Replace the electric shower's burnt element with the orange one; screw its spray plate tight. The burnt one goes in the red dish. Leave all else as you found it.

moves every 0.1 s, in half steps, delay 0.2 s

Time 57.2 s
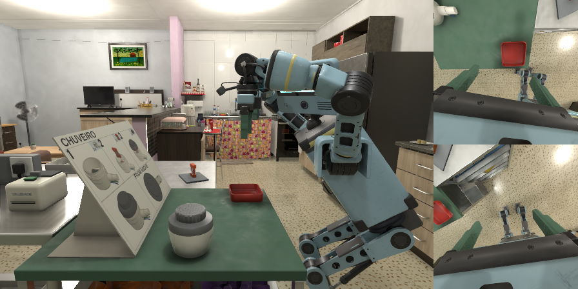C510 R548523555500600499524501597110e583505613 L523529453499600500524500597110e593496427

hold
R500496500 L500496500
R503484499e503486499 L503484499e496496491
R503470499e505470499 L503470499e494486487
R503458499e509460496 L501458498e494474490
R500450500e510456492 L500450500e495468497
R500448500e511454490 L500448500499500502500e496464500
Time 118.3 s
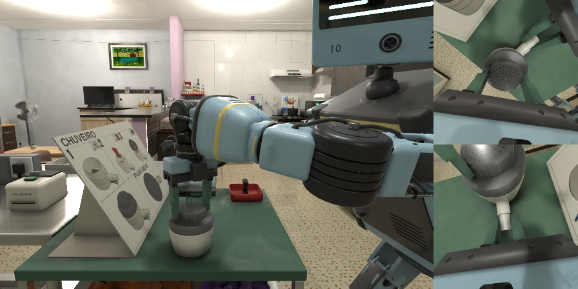C510 R485581403501577436400500499022e528549501 L484565382500600500593500536067e542521334

L500502500498610499500
L500502500498612499500
L500502500498612499500e499496502
L500502500498612499500
L500502500498608499500
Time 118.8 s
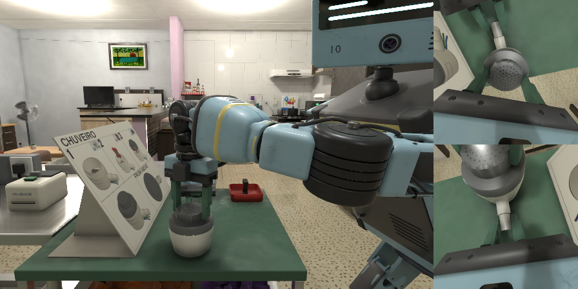C510 R485581403501577436400500499022e528550501 L484565382500600500583500445067e542521333

L500502500498592499500
L500502500498572499500
L500502500498552499500e502494501
L502502501497538501500
L502502501497534501500
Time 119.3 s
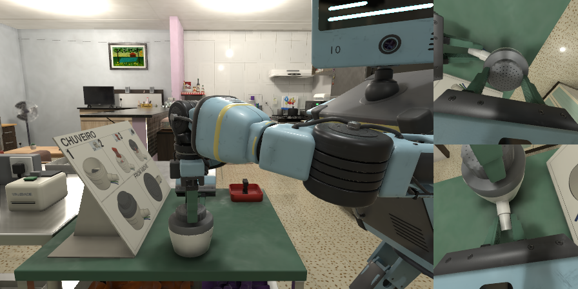C510 R485581403500577436400500500022e528550501 L484565382500600501510501400067e542520333

L502502501498534499500
L502502501498534499500
L502502501498534499500
L502502501498526499500
L502502501498518499500
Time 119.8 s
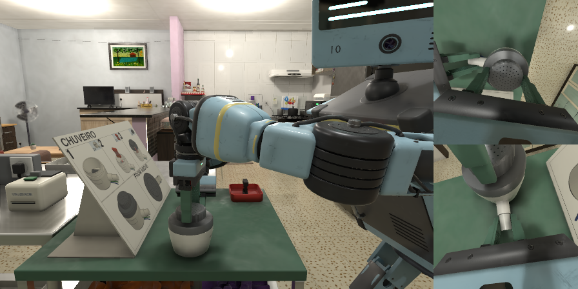C510 R485581403500577436400500500023e528550501 L484565382500600500481500402067e542520333

L502502501500514500500
L502502501500514500500
L502500501500516500500
L501500503500516500500
hold
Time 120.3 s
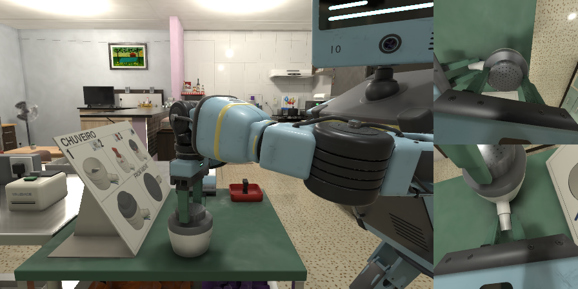C510 R485581403500577436400500501023e528550501 L484565382500600500471500404067e542520333

hold
hold
L502500501500518500500
L502500501500530500500
L501500503500524500500
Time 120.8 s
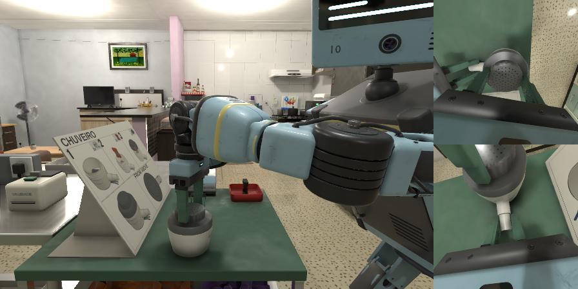C510 R485581403499577436400500501022e528550501 L484565382500600500466500406067e542520333

R500500500500500500500 L500500500500498500500
hold
hold
hold
hold
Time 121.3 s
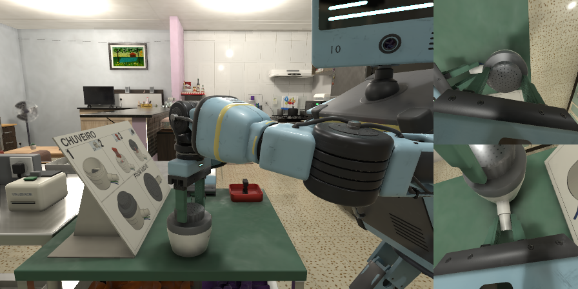C510 R485581403499577436400500502022e528550501 L484566382500600500460500408067e542521333

R500500500500500500533 L500500500500500500534
hold
hold
hold
hold
hold
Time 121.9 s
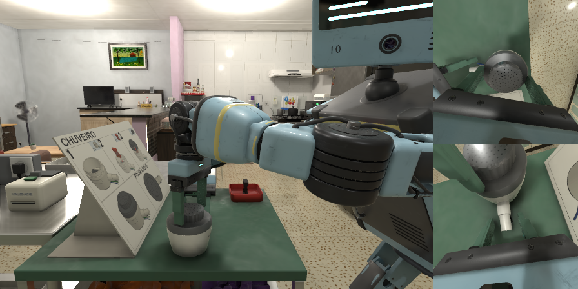C510 R485581403499577436400500502055e528549501 L484566382500600500460500409096e542521333

hold
R500484507 L500484500
R500462519 L500460500
R500436535 L507434492499488502500
R500416547 L515416479499472502500
R500408551 L523412465500460500500e514446469
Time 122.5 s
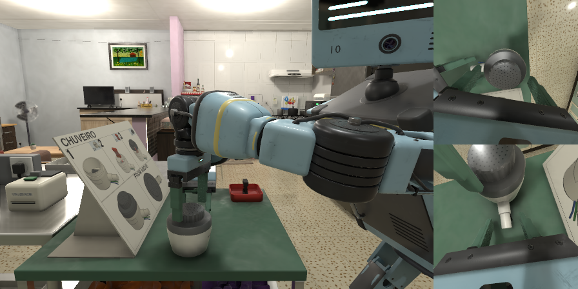C510 R485577405499577436400500502055e528548503 L484561382500600500460500408101e542519334

R499410553e501474517 L529420459500450500500e522434459
R500428544e506464525 L526438464500454500500e524438463
R499454532 L518458473501468498500e516460477
R499470518 L511474486501482498500e510480487
hold
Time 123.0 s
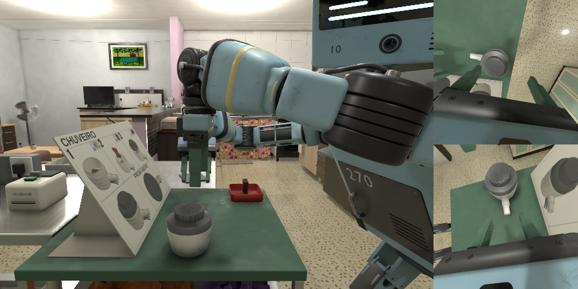C510 R485553419499577436400500502055e530536512 L490539373499600500499500400101e547502324

R498500499
hold
hold
hold
hold
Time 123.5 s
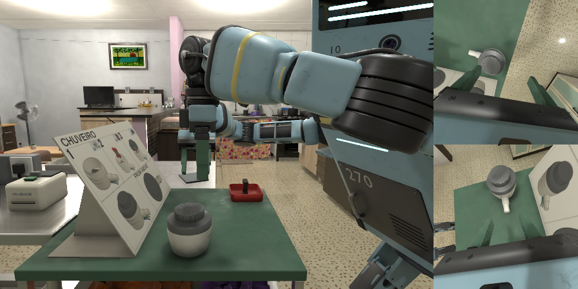C510 R485551421499577436400500502055e530536512 L491537372500600500504500400101e548501324

hold
hold
hold
hold
hold
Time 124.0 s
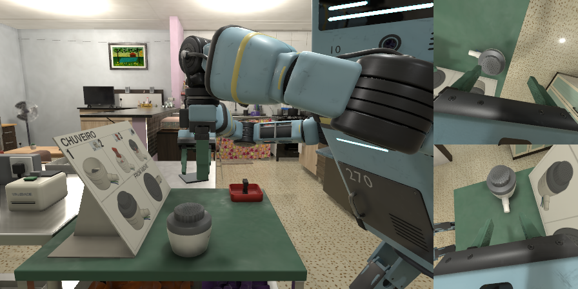C510 R485551421499577436400500502055e530536512 L491537372500600500504500400101e548501324

hold
hold
hold
hold
hold
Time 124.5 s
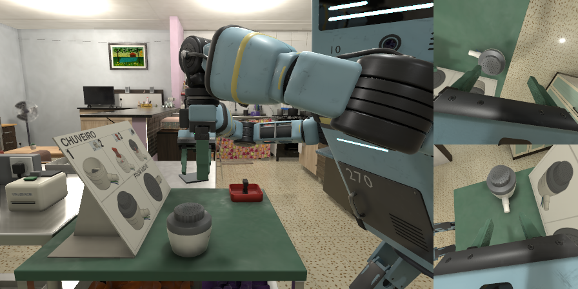C510 R485551421499577436400500502055e530536512 L491537372500600500504500400101e548501324

done
